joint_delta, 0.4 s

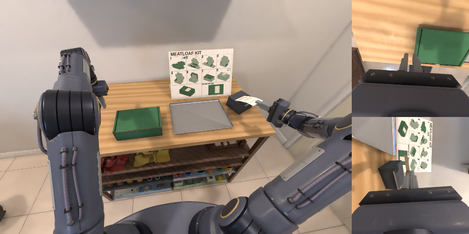R joints 53 27 -1 89 -99 -68 -41, 520 -499 153, 90 40 -17, 15 7 99, 0. L joints -29 46 -60 58 21 86 -18, 578 264 182, 3 0 -100, 1 -100 0, 12. Torso joints 470. Base. Head -8 47. Camera 52 -12 624, 67 -9 -73, -14 -99 0

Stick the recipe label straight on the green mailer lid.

R435413539711638621354500 L492509506491502504517500 B500500500
